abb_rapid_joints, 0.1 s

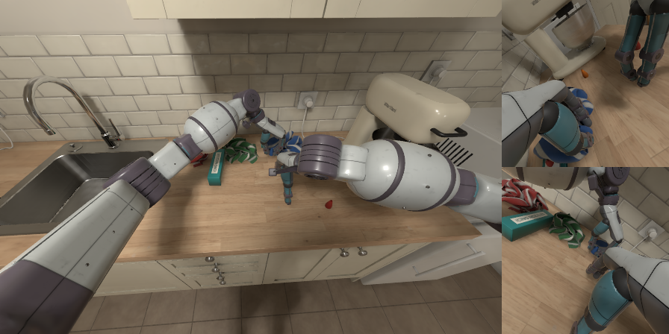R joints 81 57 -68 137 -141 89 -106, 567 -156 985, 0 0 -100, 100 0 0, 119, tips 21 -14 152, 30 130 154, 6 130 155. L joints 88 10 -60 68 83 -77 -47, 783 -154 954, 1 1 -100, 8 100 1, 12, tips 22 -40 153, 30 -72 155, 5 -73 155. Torso joints 483. Base. Head -5 45. Camera 195 -7 1449, 70 -6 -71, -9 -100 0
T_ROB_R: MoveAbsJ [80.9,56.8,-67.8,137.4,-140.8,88.9,-106.4], vmax, fine, tool0;
T_ROB_R: g_MoveTo 119.0;
T_ROB_R: Set_thumb [21.3,-13.6,151.9];
T_ROB_R: Set_index [30.0,129.6,153.6];
T_ROB_R: Set_middle [5.7,130.3,154.5];
T_ROB_L: MoveAbsJ [87.5,9.7,-59.6,68.1,83.0,-76.6,-47.1], vmax, fine, tool0;
T_ROB_L: g_MoveTo 12.0;
T_ROB_L: Set_thumb [21.5,-40.0,153.4];
T_ROB_L: Set_index [30.4,-72.0,154.7];
T_ROB_L: Set_middle [5.3,-72.8,154.7];
Set_torso [482.9];
Set_base [0.0,0.0,0.0];
Set_head [-4.9,45.0];

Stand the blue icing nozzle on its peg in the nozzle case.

T_ROB_L: MoveAbsJ [88.7,10.1,-58.8,69.9,83.0,-77.8,-44.3], vmax, fine, tool0;
T_ROB_L: g_MoveTo 0.0;
T_ROB_L: Set_thumb [22.6,-51.1,150.1];
T_ROB_L: Set_index [29.4,-64.0,152.7];
T_ROB_L: Set_middle [5.6,-69.5,153.5];
Set_base [0.1,0.0,0.0];
